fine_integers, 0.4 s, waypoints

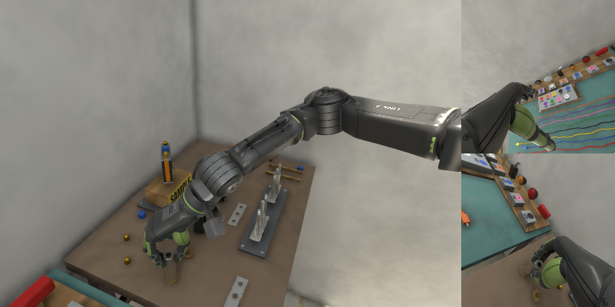R 562 -200 72, 0 0 -100, 96 28 0, 13, tips 14 32 124, 24 59 126, 6 61 125, -10 40 61, -20 39 55. L 512 321 382, 0 0 -100, -100 0 0, 96, tips 15 12 123, 21 -106 124, 4 -106 125, -13 -107 122, -28 -104 102. Base. Camera 401 137 547, 11 -85 -52, -99 -14 3
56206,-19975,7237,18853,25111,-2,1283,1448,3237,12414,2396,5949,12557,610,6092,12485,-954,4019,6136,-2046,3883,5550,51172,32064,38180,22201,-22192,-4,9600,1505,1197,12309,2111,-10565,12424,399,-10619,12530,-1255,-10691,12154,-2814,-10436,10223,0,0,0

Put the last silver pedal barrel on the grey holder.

55049,-20902,13308,18856,25071,-97,0,1742,4918,11824,2188,4942,12254,616,5281,12083,-947,4103,5670,-2079,3986,5231,51158,32001,38225,22207,-22200,6,9600,1502,1196,12309,2112,-10565,12424,399,-10618,12530,-1256,-10691,12154,-2816,-10435,10223,-36,-39,-5
